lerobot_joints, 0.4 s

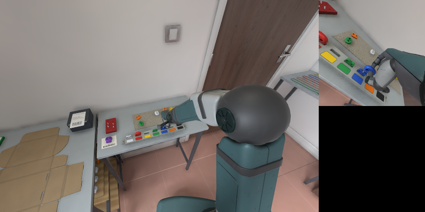R joints -23 18 126 -2 -1, 513 209 56, 3 0 -100, 91 40 3, 2, tips 18 34 107, 18 56 108, 6 44 63. Torso joints 507. Base. Head 7 44. Camera 22 183 683, 71 9 -69, 12 -99 0
{"j1.pos": -23.2, "j2.pos": 17.5, "j3.pos": 125.8, "j4.pos": -1.8, "j5.pos": -0.8, "grip.pos": 2, "thumb_x.pos": 17.9, "thumb_y.pos": 33.6, "thumb_z.pos": 106.7, "index_x.pos": 18.4, "index_y.pos": 56.3, "index_z.pos": 108.5, "middle_x.pos": 6.2, "middle_y.pos": 44.5, "middle_z.pos": 63.0, "t1.pos": 507.2, "forward.pos": 0.0, "left.pos": 0.0, "turn_left.pos": 0.0, "pan.pos": 7.1, "tilt.pos": 43.9}

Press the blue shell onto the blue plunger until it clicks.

{"j1.pos": -23.8, "j2.pos": 19.0, "j3.pos": 127.7, "j4.pos": -7.7, "j5.pos": -0.6, "grip.pos": 0, "thumb_x.pos": 18.2, "thumb_y.pos": 38.4, "thumb_z.pos": 104.6, "index_x.pos": 19.3, "index_y.pos": 51.2, "index_z.pos": 106.0, "middle_x.pos": 6.1, "middle_y.pos": 44.0, "middle_z.pos": 63.7, "t1.pos": 507.2, "forward.pos": 0.0, "left.pos": 0.0, "turn_left.pos": 0.0, "pan.pos": 7.2, "tilt.pos": 43.9}
